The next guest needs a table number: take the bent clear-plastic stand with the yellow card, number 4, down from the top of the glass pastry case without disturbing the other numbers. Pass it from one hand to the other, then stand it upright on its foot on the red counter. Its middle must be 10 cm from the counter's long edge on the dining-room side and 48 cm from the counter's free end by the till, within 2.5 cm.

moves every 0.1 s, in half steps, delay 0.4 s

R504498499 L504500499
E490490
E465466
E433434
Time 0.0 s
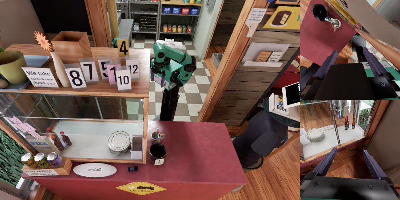C546 R417701549456555429417504555080e465727625 L520678459500600500432500573080e579653487

R502498502 E407409
L502498501 E400402
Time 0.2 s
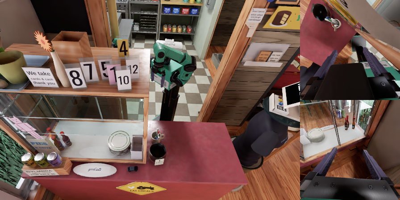C546 R417701549456555429417505555080e465727625 L520678459500600500432500573080e579654487

E413416
E444445
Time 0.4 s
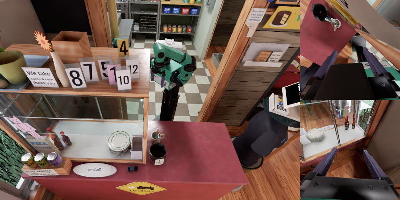C546 R417701549456555429417505555080e465727625 L520678459500600500432500573080e579654487

hold
hold
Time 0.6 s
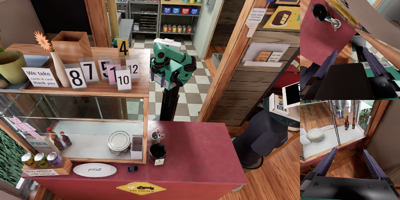C546 R417701549456555429417505555080e465727625 L520678459500600500432500573080e579654487

hold
hold
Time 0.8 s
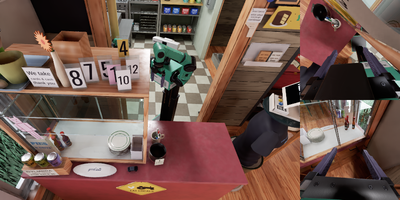C546 R417701549456555429417505556080e465727625 L520678460500600500432500573080e579653487

hold
hold
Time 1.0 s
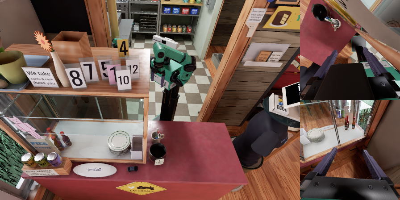C546 R417701549456555429417505555080e465727625 L520678460500600500432500573080e579653487

R507498487497498503500 L516506500e517506489
R509496467492494506500 L528516500500502503500e539514476
R516490441485488510500 L548528499497506505500e570532456
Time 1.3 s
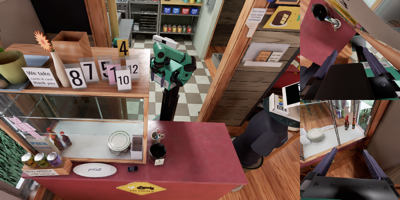C546 R417701549456555429417505555080e465727625 L520678459500600500432500573080e579653487

R523484417479482512500 L564538502494512508500e587554439
R529478406474480516500 L565536507492518512500e586568440
R532470407471478516500 L556528509490522516500e570572450
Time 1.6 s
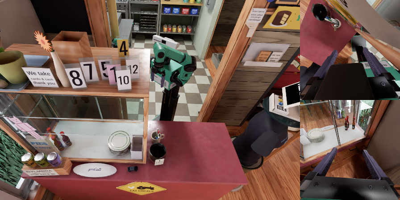C546 R417701547456554428416505554080e465728625 L522679460500600500432500573080e583655485

R534462413470478514500 L543518511490524516500e555566463
R535454420469478512500 L533514515491524515500e543558473
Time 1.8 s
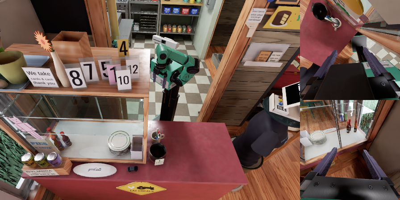C546 R419700540458547423413505550080e464728624 L527682460498600498434500575080e593661478

R542440425469480512500 L524510517491524515500e535552479
R550428431468480511500e480476482 L521506516493526516500e530552483
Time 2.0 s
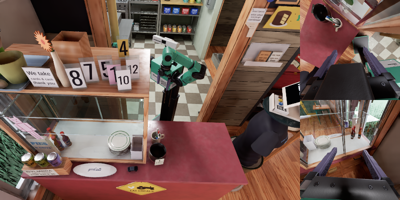C546 R422698529462538416410504543080e464728623 L533686460492600495440499580080e602669473

R556416442469480510500e476484471 L523506515495526517500e526552484
R556408449471480508500e469494453 L521508514497526518500e523552487
